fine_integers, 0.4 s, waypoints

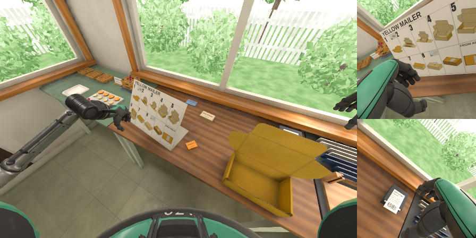R 387 -592 1132, -1 -1 -100, 87 -49 0, 87, tips 15 -4 125, 21 98 126, 4 98 125, -13 98 122, -28 97 106. L 460 249 1008, -1 -1 -100, -99 14 0, 42, tips 15 -18 124, 21 -75 125, 4 -75 126, -12 -75 121, -28 -78 110. Base. Head 0 45. Camera 93 0 1433, 68 -1 -73, -1 -100 0
38724,-59153,113175,27050,15864,-212,8698,1461,-439,12461,2067,9764,12558,416,9753,12542,-1286,9814,12199,-2783,9687,10620,46014,24879,100805,20561,-23629,24,4197,1471,-1831,12414,2110,-7550,12537,409,-7508,12550,-1227,-7547,12124,-2785,-7776,10958,0,0,0,-66,7935

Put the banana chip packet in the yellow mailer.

38465,-59229,113235,27040,15850,-151,8684,1467,-430,12464,2066,9767,12559,417,9771,12542,-1285,9831,12197,-2823,9859,10591,45788,24819,100929,20579,-23650,33,4225,1479,-1839,12415,2107,-7554,12535,407,-7502,12554,-1229,-7623,12112,-2791,-7790,10958,3738,4204,1484,-67,7932
